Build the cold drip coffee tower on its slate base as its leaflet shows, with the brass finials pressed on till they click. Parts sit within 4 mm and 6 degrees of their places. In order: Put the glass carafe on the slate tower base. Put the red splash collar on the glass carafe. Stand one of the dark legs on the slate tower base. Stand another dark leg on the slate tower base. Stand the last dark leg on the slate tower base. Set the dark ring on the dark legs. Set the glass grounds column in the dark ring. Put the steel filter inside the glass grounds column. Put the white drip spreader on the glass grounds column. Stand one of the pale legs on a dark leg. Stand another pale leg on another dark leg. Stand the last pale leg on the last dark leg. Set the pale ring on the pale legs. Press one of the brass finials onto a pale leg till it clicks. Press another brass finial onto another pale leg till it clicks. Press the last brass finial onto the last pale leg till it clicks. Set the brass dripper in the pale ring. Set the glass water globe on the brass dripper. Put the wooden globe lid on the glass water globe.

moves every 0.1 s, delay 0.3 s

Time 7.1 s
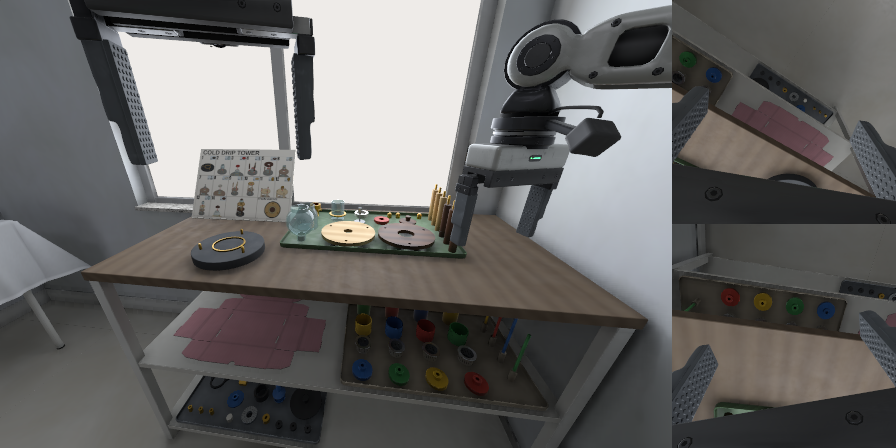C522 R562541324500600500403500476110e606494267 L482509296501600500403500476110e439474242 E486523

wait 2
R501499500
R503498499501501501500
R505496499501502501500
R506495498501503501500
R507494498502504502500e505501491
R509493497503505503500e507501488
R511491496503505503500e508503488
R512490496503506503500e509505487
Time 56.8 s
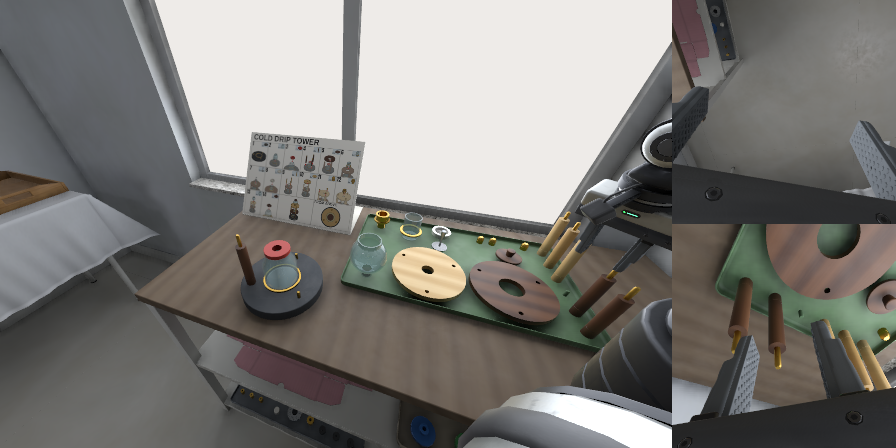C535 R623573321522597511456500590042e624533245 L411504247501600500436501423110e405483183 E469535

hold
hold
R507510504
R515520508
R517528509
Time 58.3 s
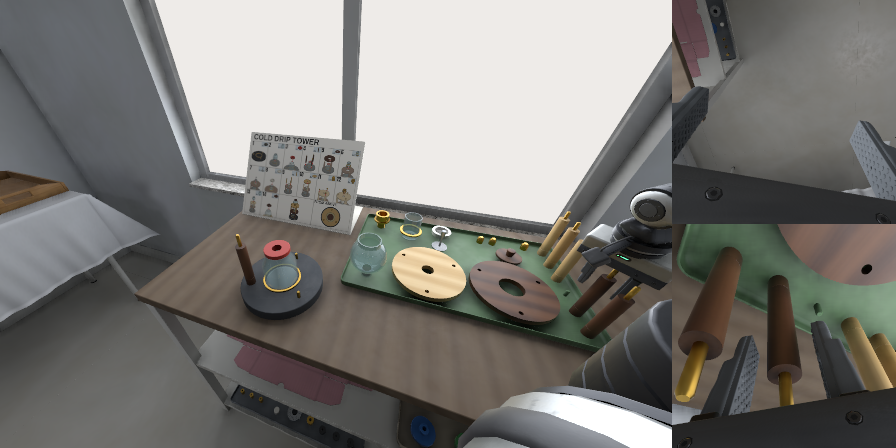C535 R639597325523597511456500590042e624537247 L411504247501600500436501423110e405483183 E469535

hold
hold
hold
R500498500
R500490500
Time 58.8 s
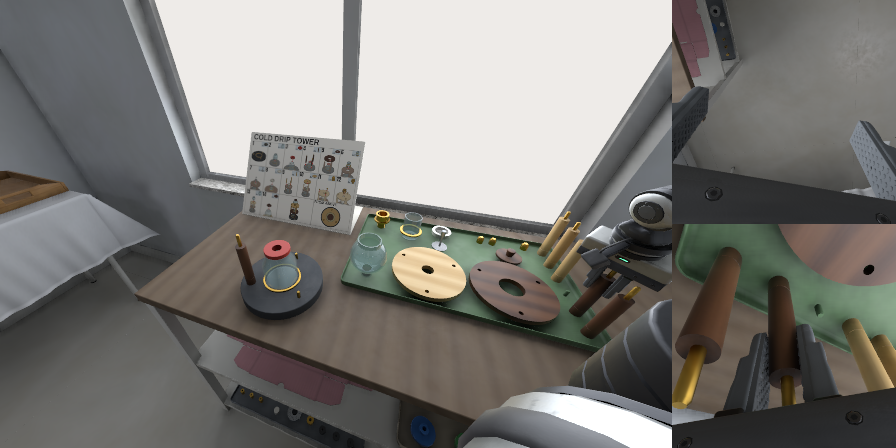C535 R639598325523597511456500590020e624537247 L411504247501600500436501423110e405483183 E469535

R500479500
R500467500
R497460500e500497501
R482464504500499500500e500496505
R465473509e501497510
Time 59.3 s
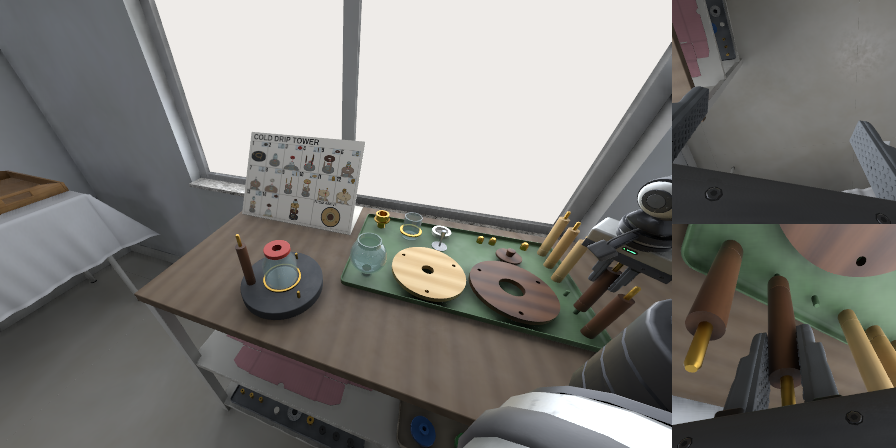C535 R639592325523597511456500590020e624536247 L411504247501600500436501423110e405483183 E469535

R454482511500498500500
R450488512500498500500
R449491512500498500500
R449491513500498500500
R449491512
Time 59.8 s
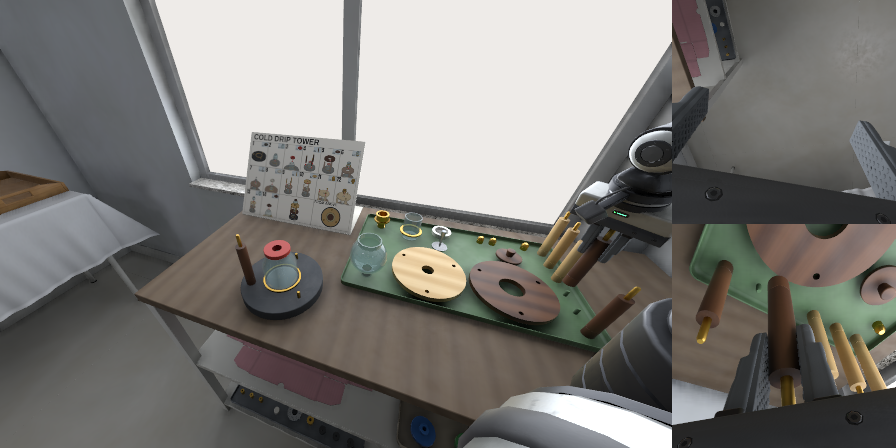C535 R624576329523597512454500589020e625534251 L411504247501600500436501423110e405483183 E469535

R448491512499498501500
R449491512
R449491512500498500500
R449491512500498500500
R449491512500498500500
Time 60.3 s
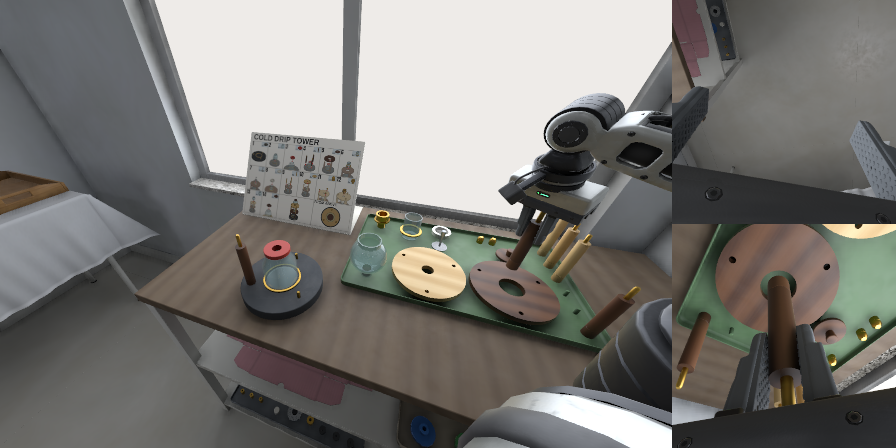C534 R595571336523597513451500587020e623533268 L411504247501600500436501423110e405483183 E469535

R449491513500498501500
R451491512500498501500
R458493510e474498535 Le500500500
R467494508501499500500e478494526
R470493508501499500500e480491521
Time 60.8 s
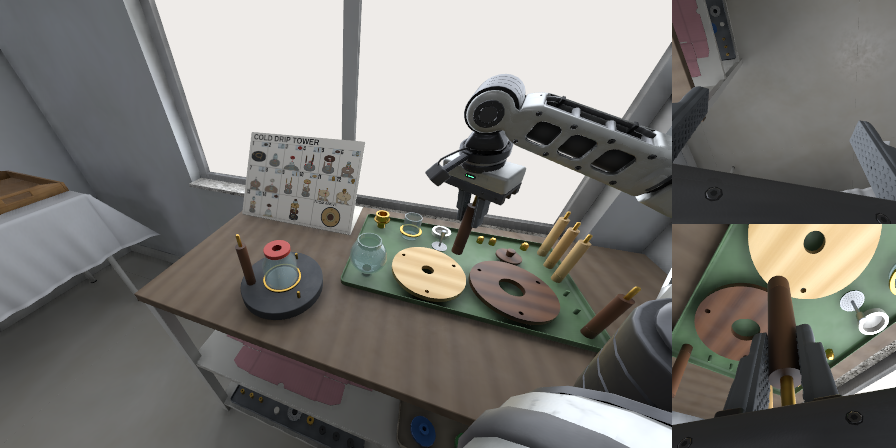C535 R568566343522597513448500585020e614535294 L411504247501600500436501423110e405483183 E469535

R466495508500498500500e477489522
R457493511500498500500e468488527
R450493512500498500500e460486529
R448495512500498500500e458480525
R448497512500498501500e459475519
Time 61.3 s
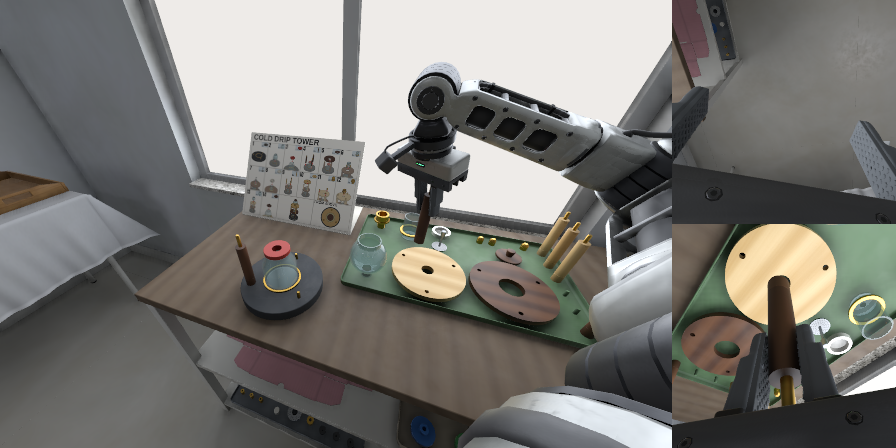C534 R548563347522597514446500584020e600531309 L411504247501600500436501423110e405483183 E469535

R448500512500498501500e459473514
R449504512501498501500e456478512
R450509512501498500500e455489511
R451516512500498501500
R453523512500498501500
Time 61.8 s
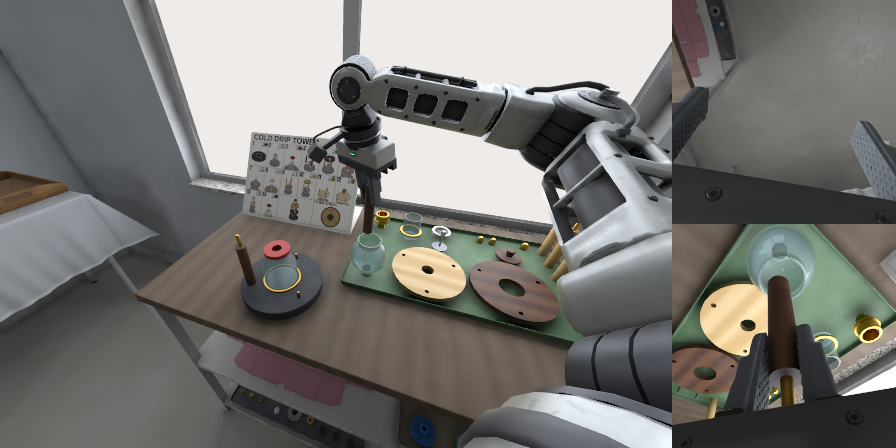C534 R520561354522597514443501582020e578520322 L411504247501600500436501423110e405483183 E469535

R455527511500497501500
R456528510
R460527509501498500500
R465525509501498500500
R472520507
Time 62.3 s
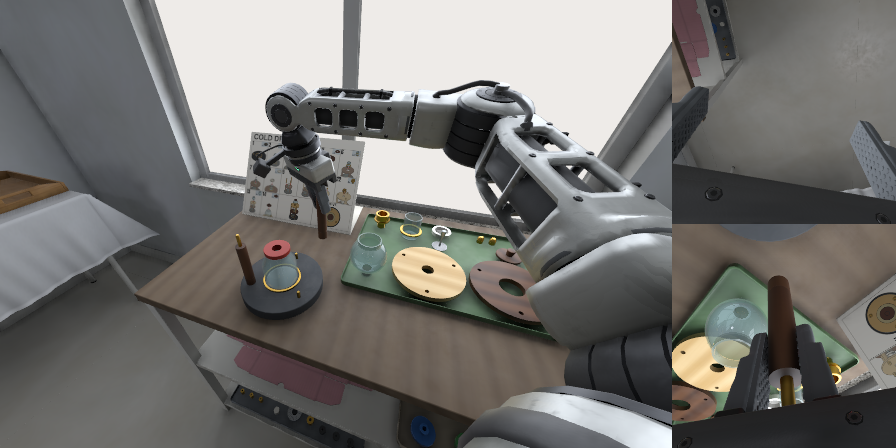C535 R494571360521597515440501580020e553519327 L411504247501600500436501423110e405483183 E469535

R480515505500499501500
R488509503
R495504502
hold
hold
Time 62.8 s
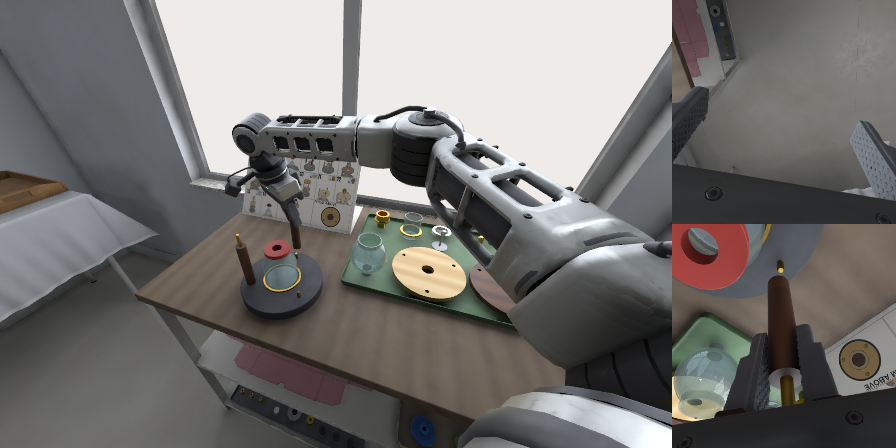C535 R479582364521597516438500579020e534526327 L411504247501600500436501423110e405483183 E469535

hold
R500506499
R500512499e501502500
R501511500
R500507500
R500507500
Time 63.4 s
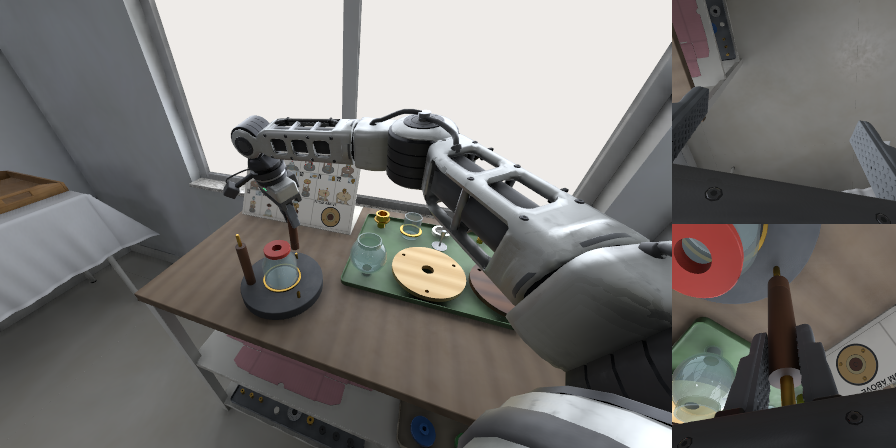C534 R478583364520597516438500579020e533527326 L411504247501600500436501423110e405483184 E469535

R500507500
R500505500
R500503500
hold
hold
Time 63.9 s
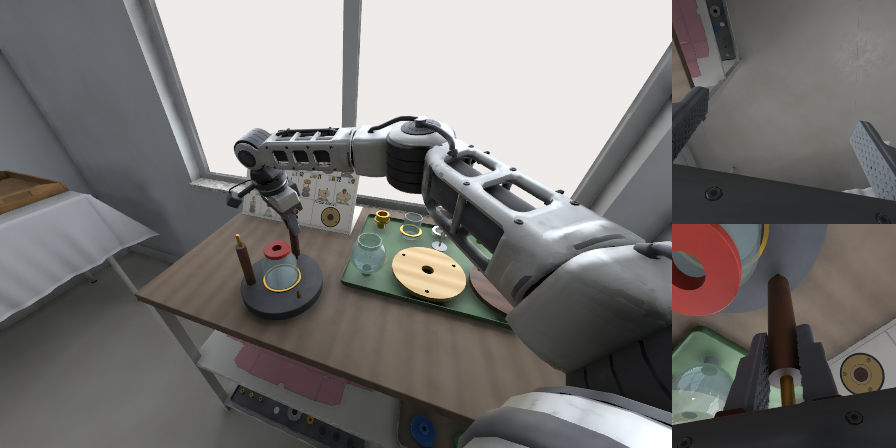C535 R478588364520597516438500579020e533529327 L411504247501600500436501423110e405483183 E469535

R500500500
hold
R500501500
R500505500
R500509500
R500508500
R500505500500500500518
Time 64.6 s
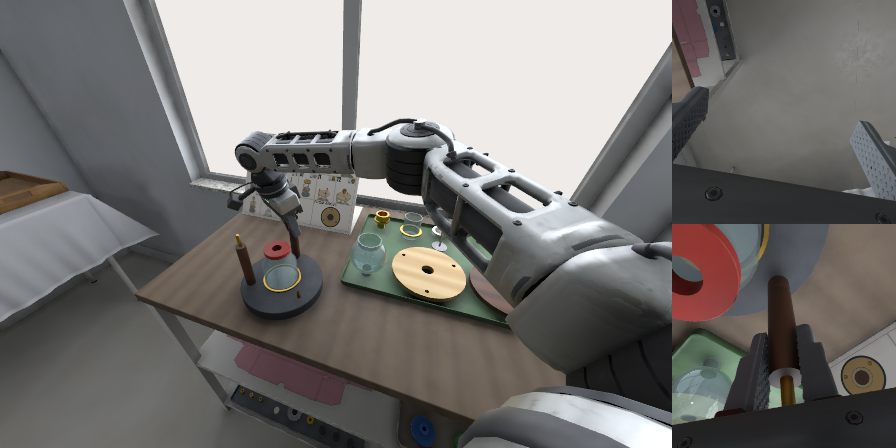C535 R478590364520597516438500579020e533529327 L411504247501600500436501423110e405483183 E469535

hold
hold
hold
R500498500
R500486500
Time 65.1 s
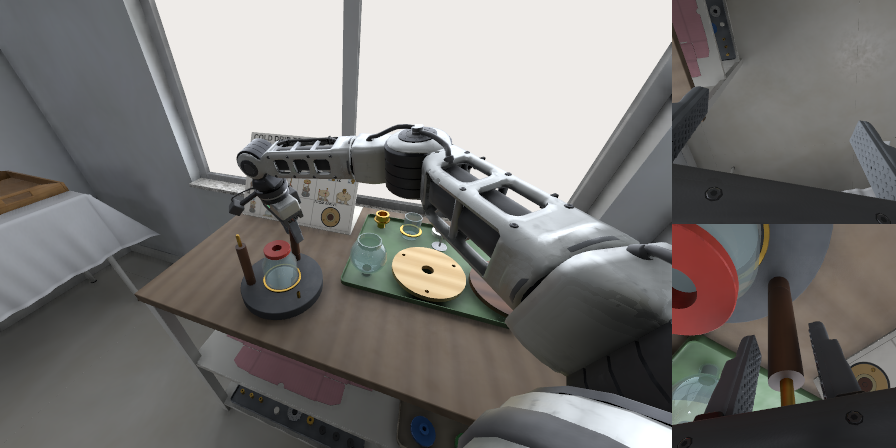C535 R478593364520597516438500579038e532531327 L411504247501600500436501423110e405483183 E469535

R500471500
R500459499
R503454499e502476497
R517460494499499500500
R533472488499497501500
R544486485498497501500
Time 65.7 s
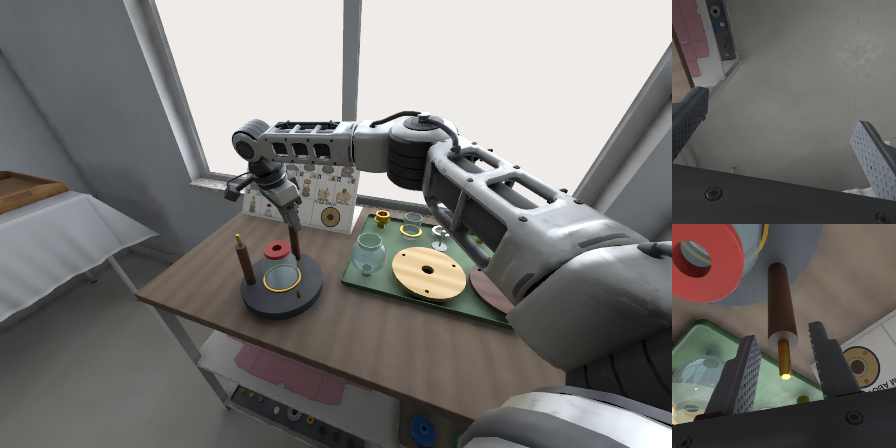C535 R478582364520597516438500579038e533526326 L411504247501600500436501423110e405483183 E469535

R549496483498497501504
R550501482498497501500
R551502482497497502500e557502492
R551502482497497502500
R551502481498497501500
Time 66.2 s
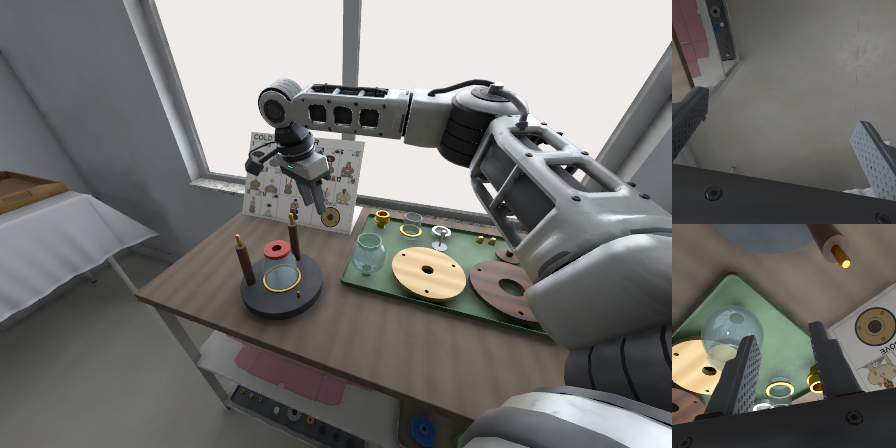C535 R495569358518597515435500576040e554519327 L411504247501600500436501423110e405483183 E469535

R551502481498497501500
R551501482497497501500
R551501482497497501500
R551502482498497501500
R551502482498497501500
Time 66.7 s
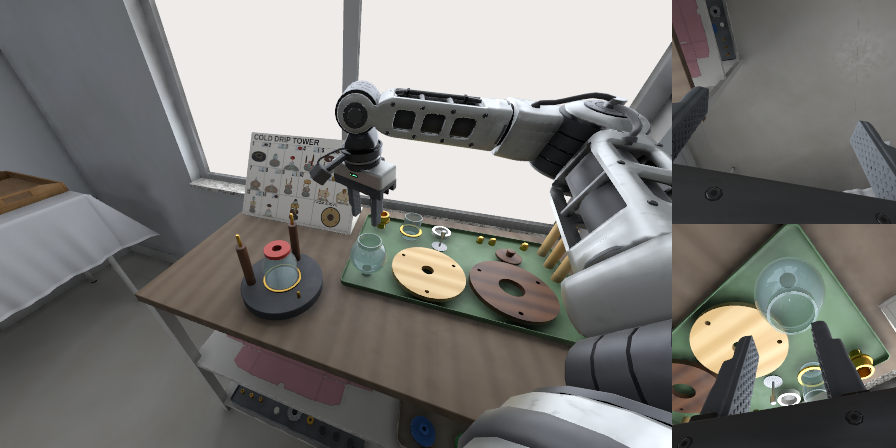C535 R523569348513598513430500572042e584523320 L411504247501600500436501423110e405483183 E469535

R551502482497497501500
R550501482497496501500
R551501482498496501500
R551501482498497501500e524526456
R550502482498497501500e520523456
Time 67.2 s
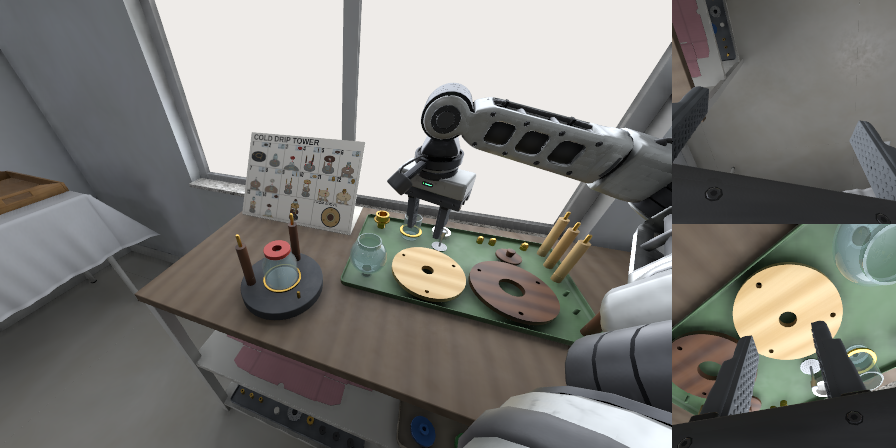C535 R550570338510599510426501567042e608532302 L411504247501600500436501423110e405483183 E469535

R549502482498497502500e517515453
R551501482497497501500e515504451
R551501482498497501500e511496451
R550501482498497501500e508488451
R550501482498497501500e505483452
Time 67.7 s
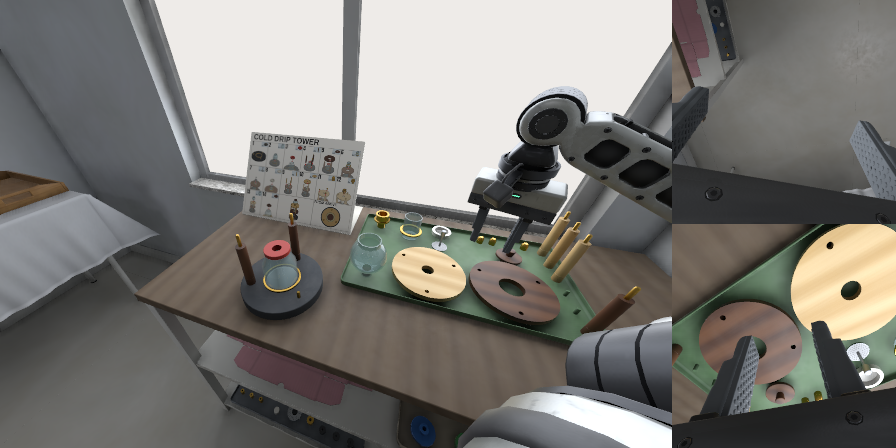C535 R578571328506600507422500562042e621544276 L411504247501600500436501423110e405483183 E469535

R550501482498497501500e502479457
R550501482498497501500e498475460
R550500483498496501500e496477468 Le499500500
R546501484498497501500
R540501486499497501500
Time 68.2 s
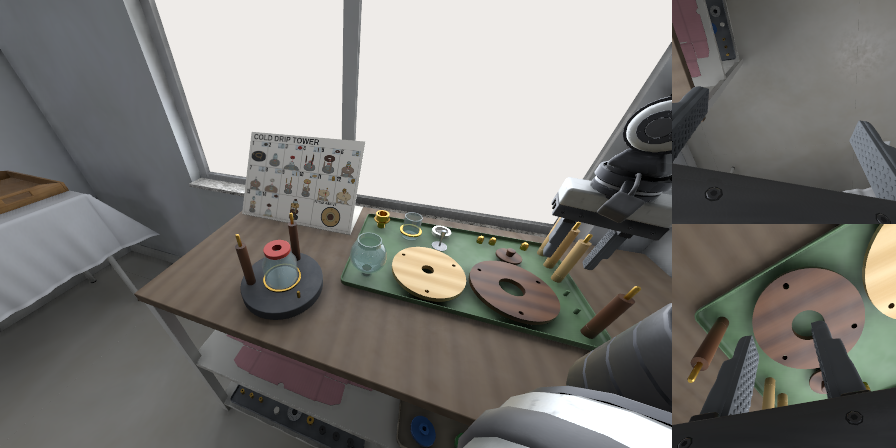C535 R605571318503600503418500558042e625537250 L411504247501600500436501423110e405483183 E469535

R531500489
R523500492499499500500
R513500495
hold
hold
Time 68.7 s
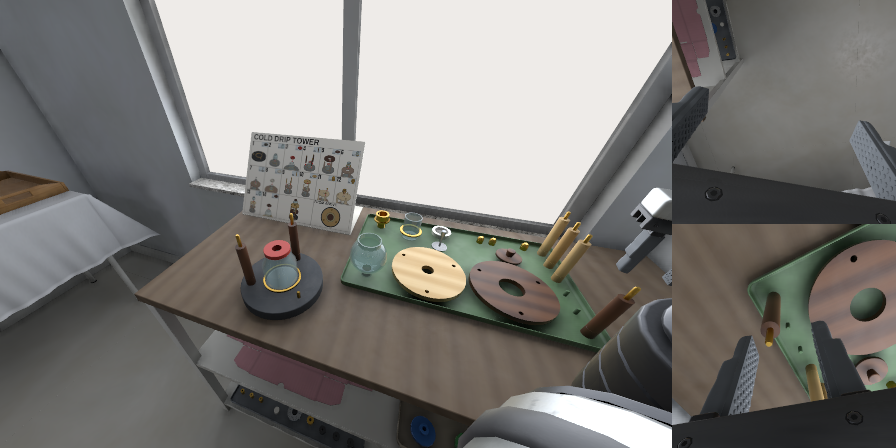C535 R628571310500600501415499553042e623532239 L411504247501600500436501423110e404483184 E469535

hold
R503512506
R506524510
R506531510
R504533506
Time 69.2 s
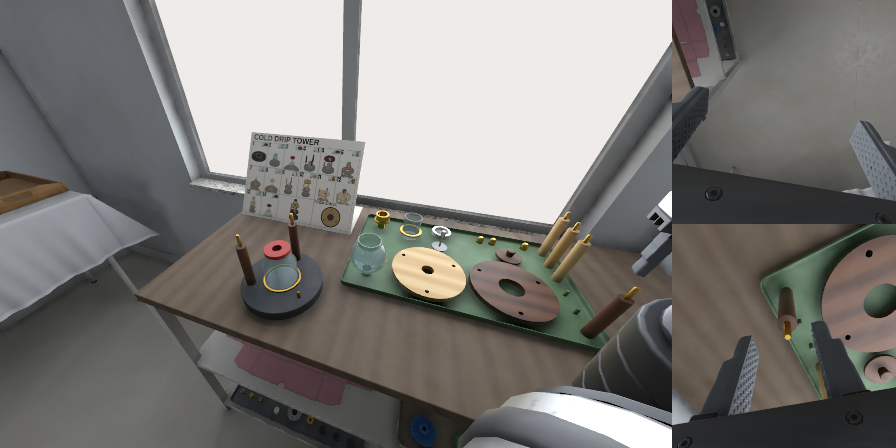C534 R632572309500600500415500553042e623531238 L411504247501600500436501423110e404483184 E469535

R501534503
R500533501e501511500
R500528500
R500521500
R500513500
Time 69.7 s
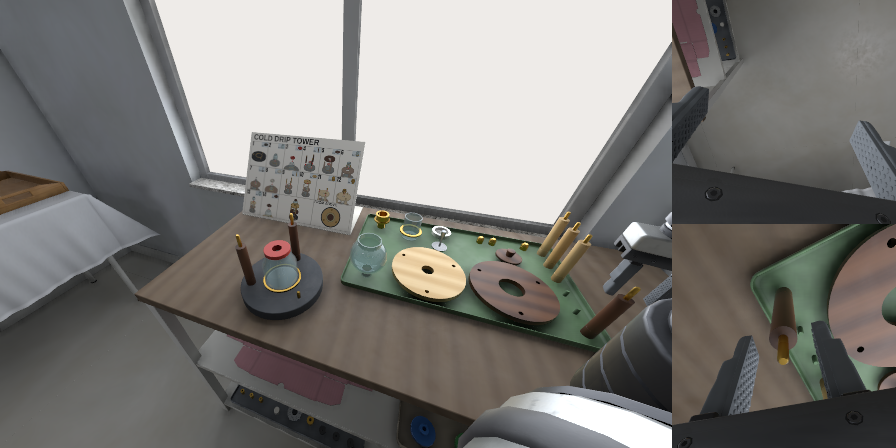C534 R634589312500600500415500553042e623534241 L411504247501600500436501423110e404483184 E469535

R500507500
R500504500
hold
hold
R500499500500499500467
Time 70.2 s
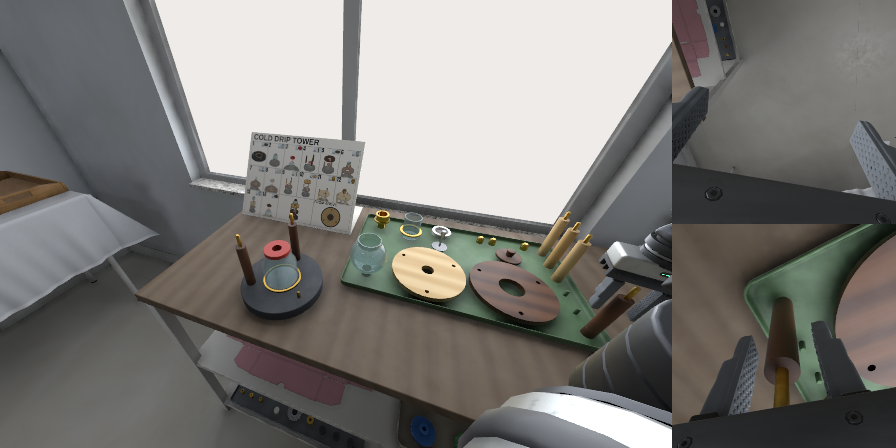C535 R634598312500600500415500553042e623538241 L411504247501600500436501423110e404483184 E469535

hold
R500500500500500500500
hold
R500498500
R500490500
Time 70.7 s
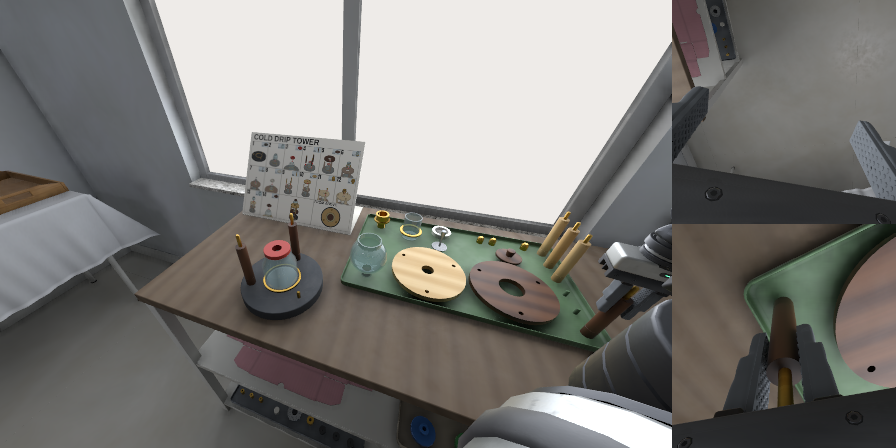C534 R634598312500600500415500552021e623538241 L411504247501600500436501423110e404483184 E469535

R500480500
R500468500
R497461500e500494501
R480467502500497500500
R461479505500493500500
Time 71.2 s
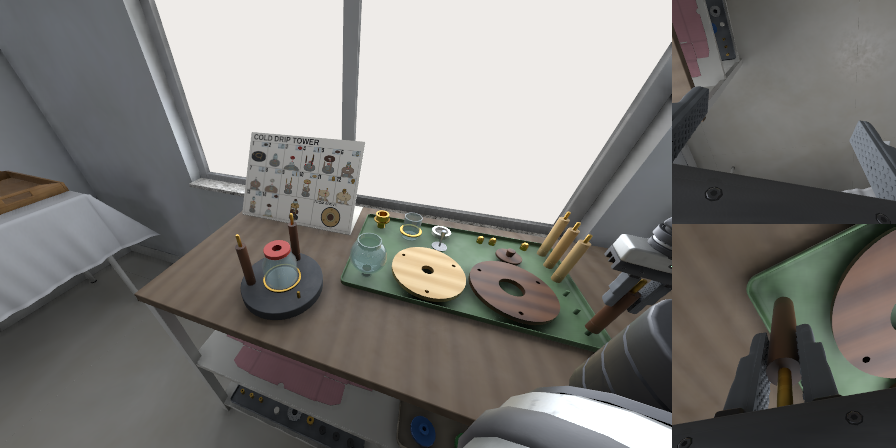C535 R634592312500600500415500552020e623536241 L411504247501600500436501423110e404483184 E469535

R450490506499491500500
R447497507499491501500
R446500507500492501500
R446500507500492501500e502502521
R446500506500491501500e502503525
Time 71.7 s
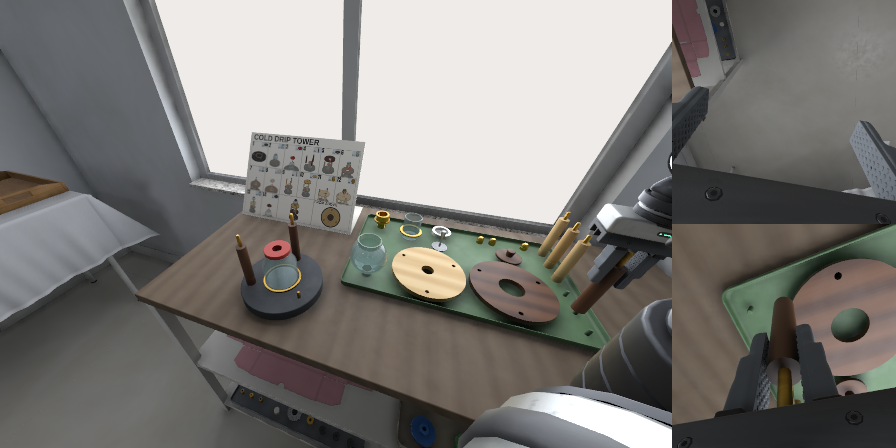C535 R617579314501600500410501543020e624533243 L411504247501600500436501423110e404483184 E469535

R446500506500491500500e501502531
R446500507500492500500e499501538
R446500507500492501500
R446500507500491501500
R446500507500491501500
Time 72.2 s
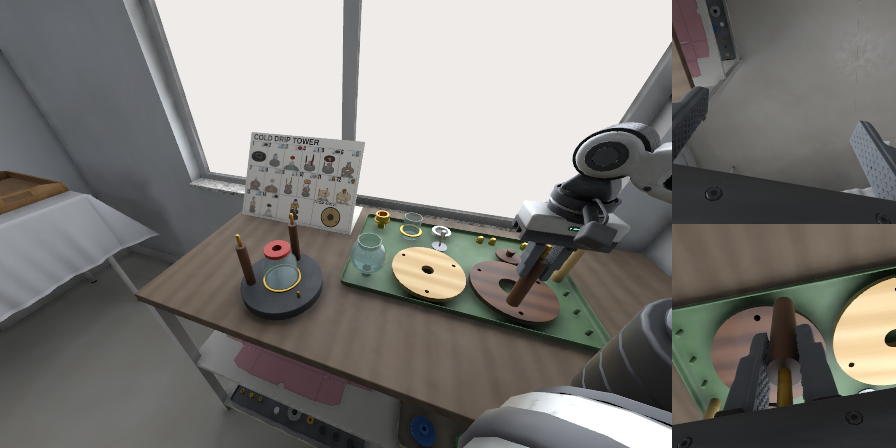C534 R587579318501600500404501528020e625534255 L411504247501600500436501423110e404483184 E469535

R447500507500492501500
R447499507500492500500
R446500506500491500500
R446500507500491501500
R446500507500492501500
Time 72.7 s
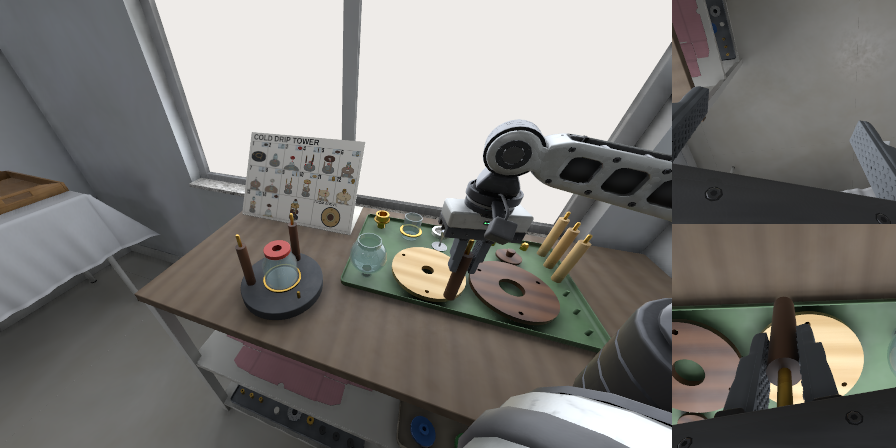C535 R558579322500600500401500513020e620534281 L411504247501600500436501423110e404483183 E469535

R446500507500492500500
R446500507501492500500e455503541
R447499507501491501500e453499535
R447499506500491501500
R447500506500492500500
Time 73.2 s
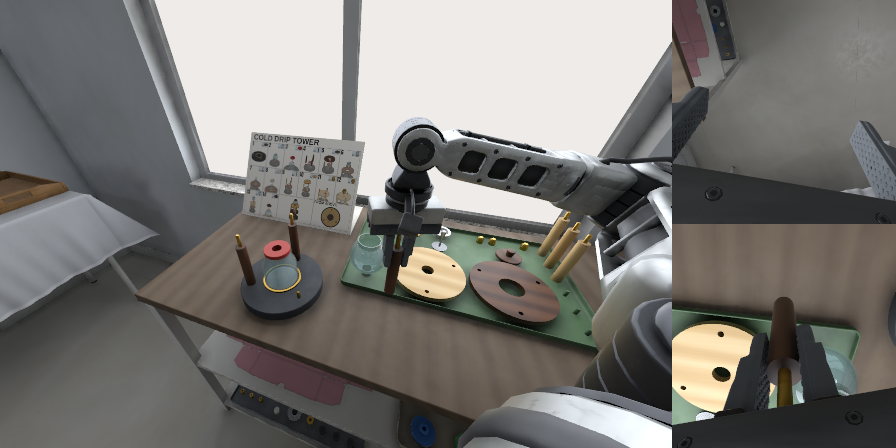C535 R529579326501600500400501497020e600538310 L411504247501600500436501423110e404483183 E469535

R446501507500492501500
R448502507500492501500
R454505506501492501500
R461507505501493501500
R471507504500495500500
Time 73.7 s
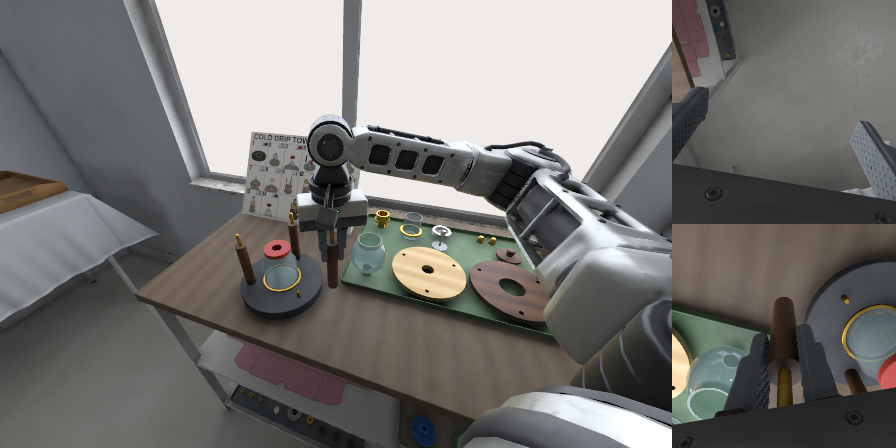C535 R499579329500600499402500481020e573538326 L411504247501600500436501423110e405483184 E469535

R481506503500497500500
R490504501
hold
hold
hold
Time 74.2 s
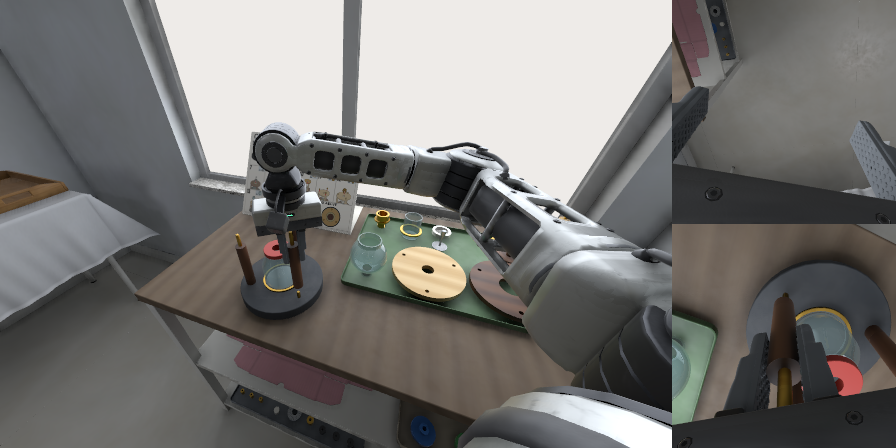C535 R483582332500600500404500472020e554539329 L411504247501600500436501423110e405483184 E469535

hold
R501505500
R502509499501500501500
R502510499
R501508500
R500507500
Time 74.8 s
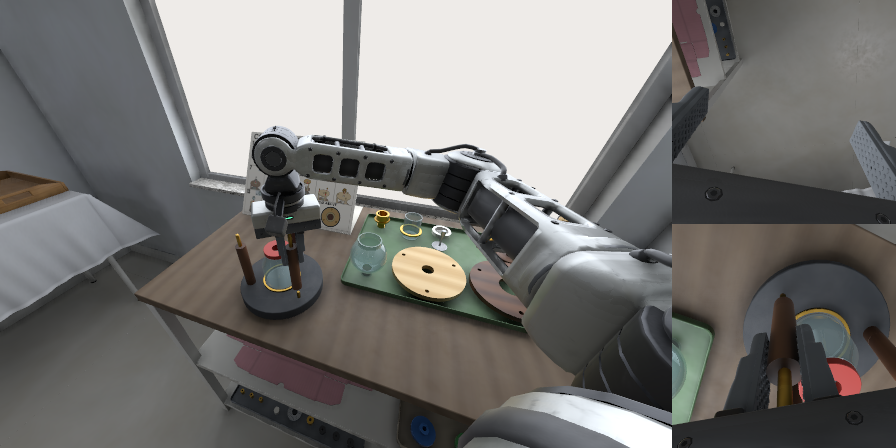C534 R483584332500600500404500472020e554540329 L411504247501600500436501423110e405483184 E469535

R500506500
R500505500
R500503500
hold
hold
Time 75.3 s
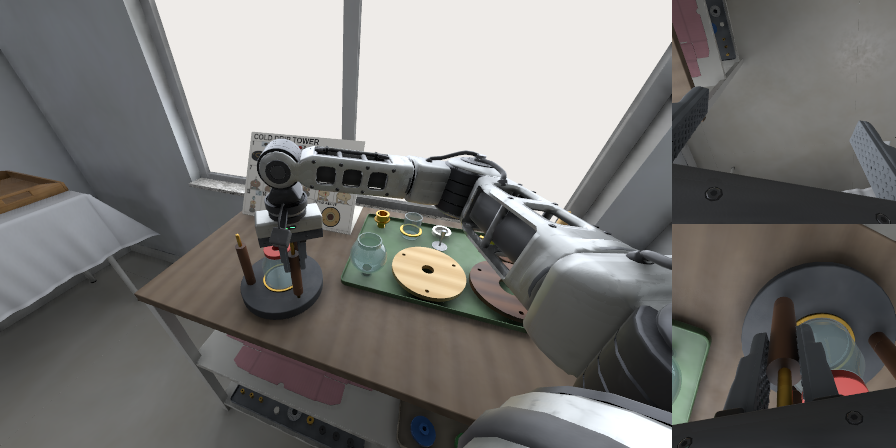C535 R483588331499600501404499472020e555542329 L411504247501600500436501423110e405483184 E469535

R500505500
R500509500
R500509500
R500505500500500500518
R500502500
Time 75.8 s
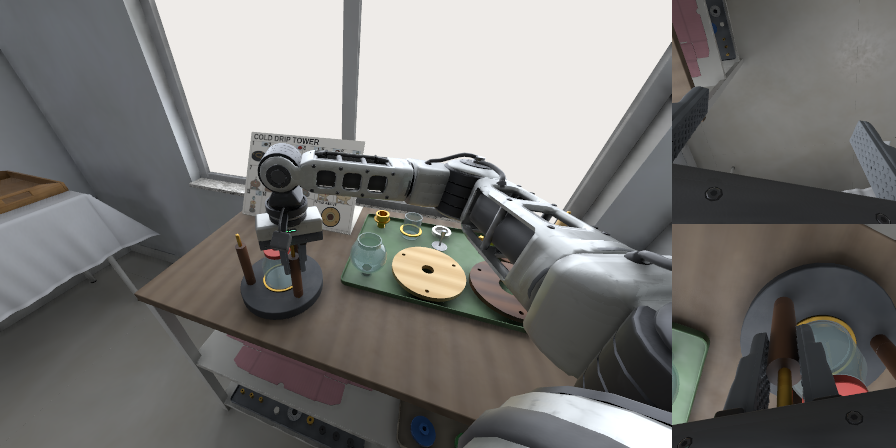C534 R483590331499600501404500472020e555543329 L411504247501600500436501423110e405483184 E469535

hold
hold
R500498500
R500486500e499489501
R500471500
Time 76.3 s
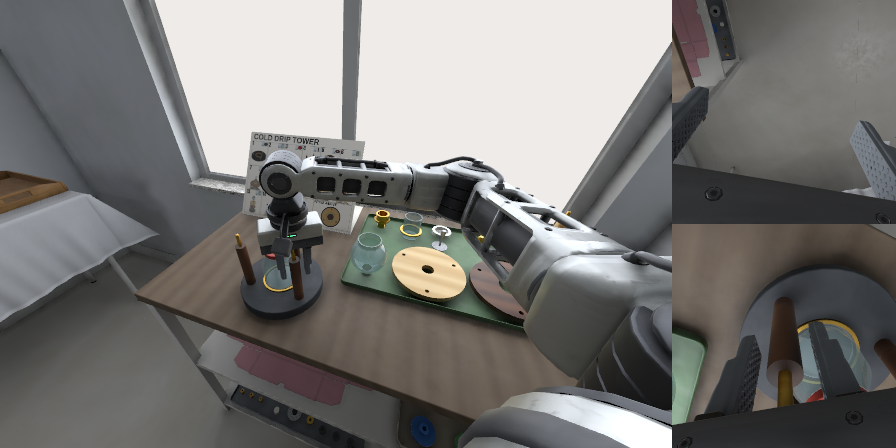C535 R483592331499600501404500472038e555544329 L411504247501600500436501423110e405483184 E469535

R500459500
R503454500
R519462500
R537476501501501500500e534486496
R549491502e550488491
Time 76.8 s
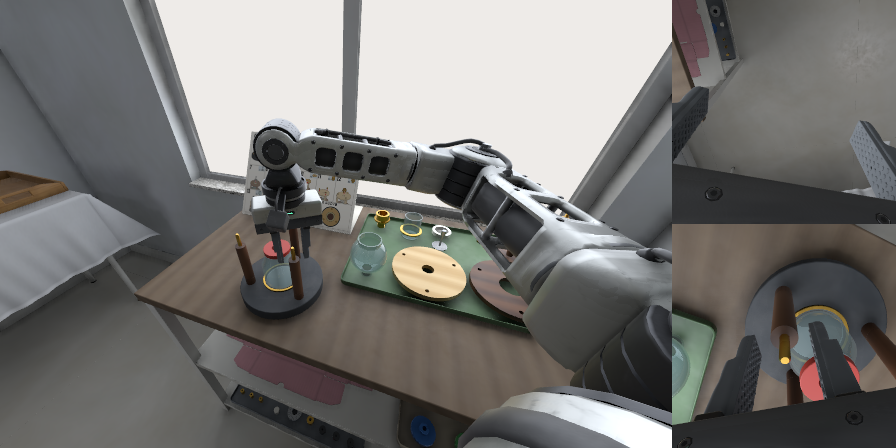C535 R483578331499600501404499472038e555538329 L411503247501600500436501423110e405483184 E469535

R553501501501501500540e555494486
R554508501501501500540
R555509502501500500540
R555510502501500500511
R554511502501501500500
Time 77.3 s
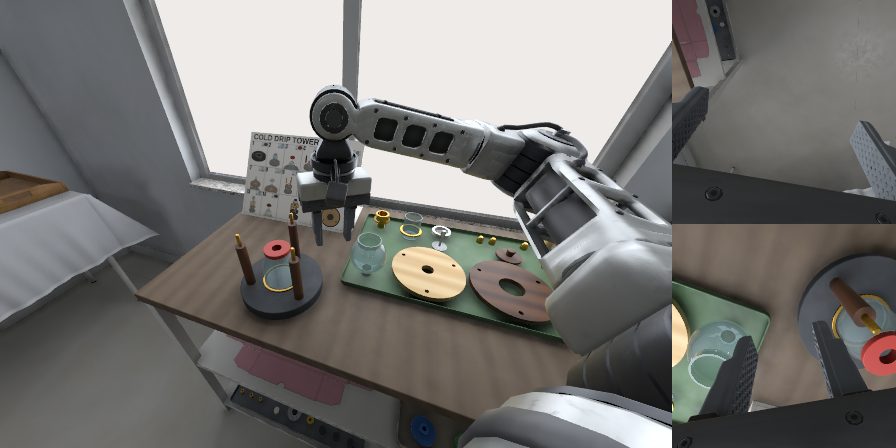C535 R506570332498600503404499473059e574531325 L411504247501600500436501423110e404483184 E469535

R554511502502501500500
R554511501
R554511501501501500500
R554511501501501499500
R554511502501501499500
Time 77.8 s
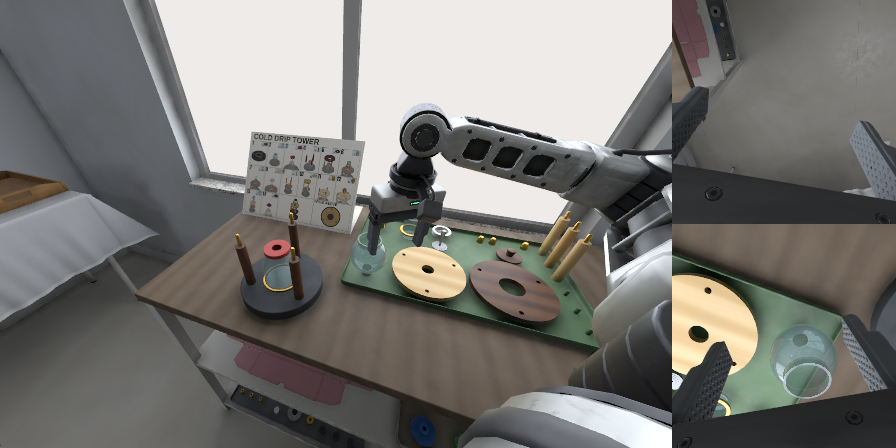C535 R535576333497600506403499474085e601535309 L411504247501600500436501423110e405483184 E469535

R553511502501501500500
R554511502502501500500
R554511501502501500500e515499457
R554511501e511501461
R554511502501501500500e508501465
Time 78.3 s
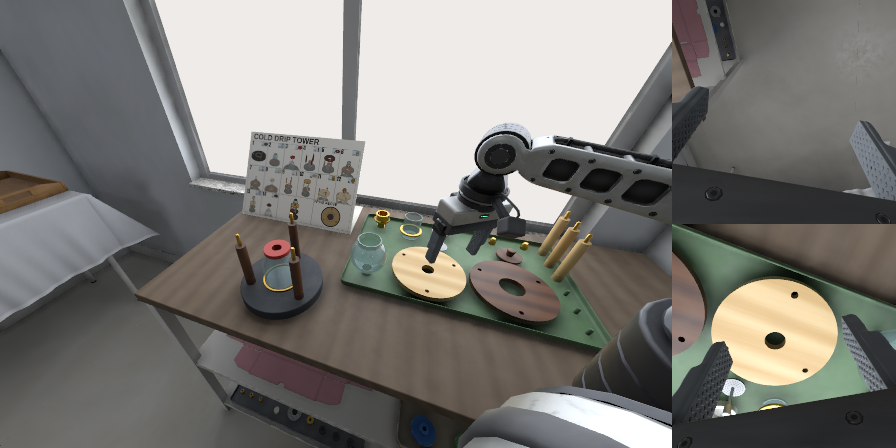C535 R565582333497600508403499476085e619535284 L411504247501600500436501423110e405483184 E469535

R554511502502501500500e505500469
R554511502502501500500e503501475
R554511501
R553511501501501500500
R549510501502501500500
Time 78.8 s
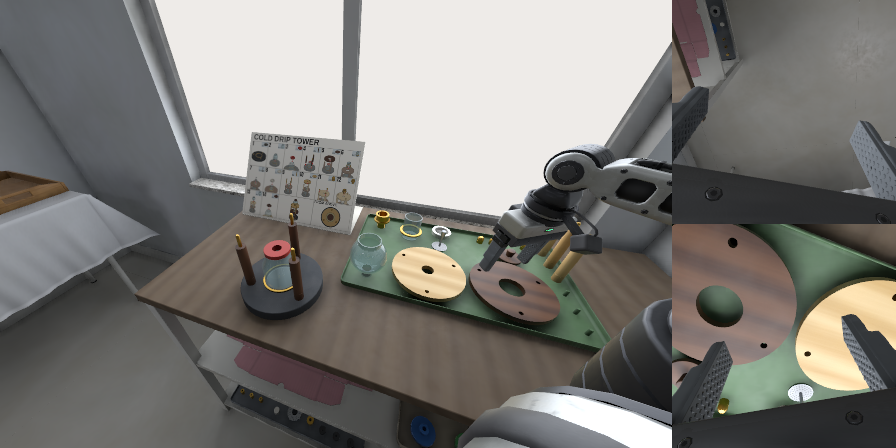C534 R595589334497599511403499477085e624535263 L411504247501600500436501423110e404483184 E469535

R544509502
R535507501
R525505501501501499500e501505499
R513502500e500504499
R504501500
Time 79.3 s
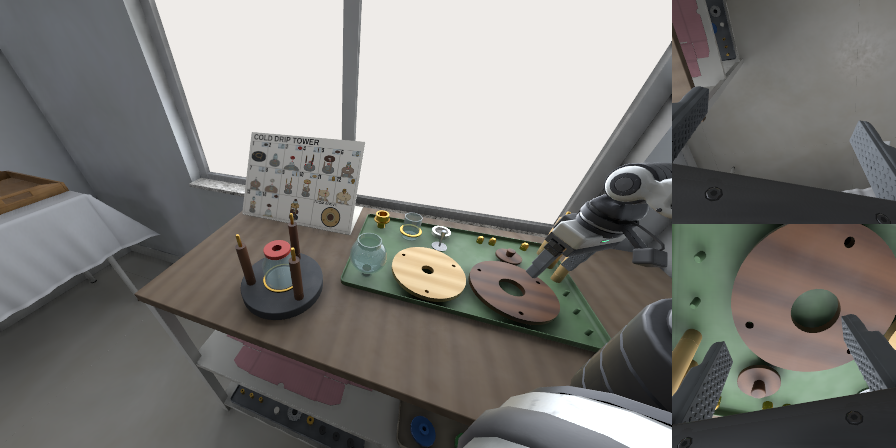C534 R621594335496599513402499478085e625535256 L411504247501600500436501423110e404483184 E469535

R500500500500500500500
hold
R499502501
R498512507
R496523512
R496530515
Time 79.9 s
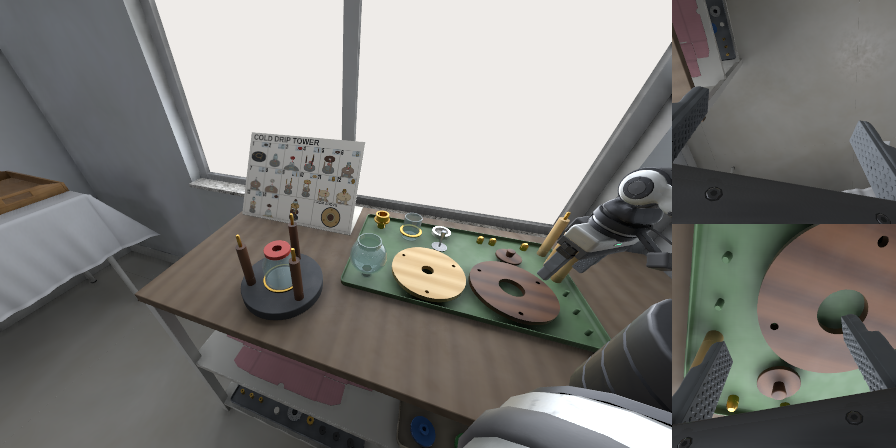C535 R626596335497599514402500479085e625536255 L411504247501600500436501423110e404483183 E469535

R496531514
R497528510
R498522505500500500500
R499514502
R500508501
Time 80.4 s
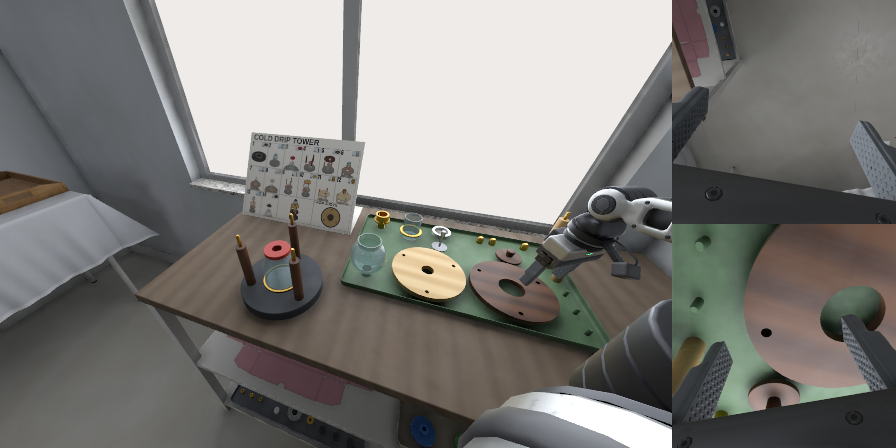C535 R624608340497599513402500479085e624538263 L411504247501600500436501423110e404483183 E469535

R500504501
hold
hold
R500500500500500500467
hold
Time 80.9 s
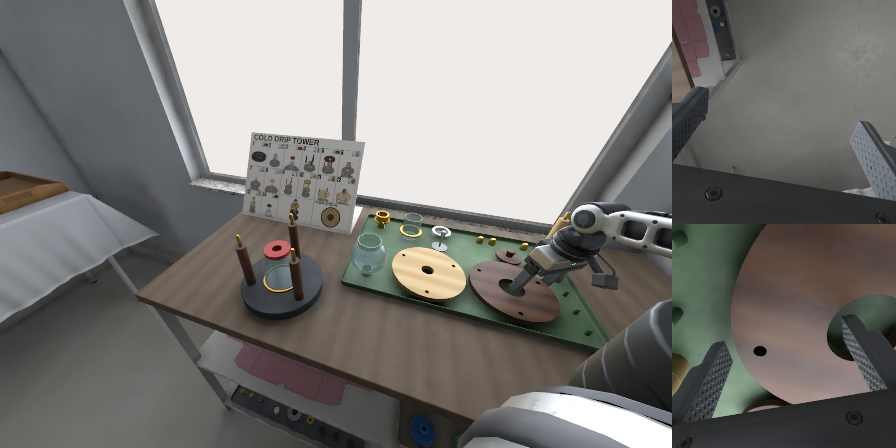C535 R624615342497599513402500479085e624538266 L411504247501600500436501423110e404483183 E469535

hold
hold
R500498500
R500485500e501501495
R498471500500499500500e501501493
R484464501500496500500
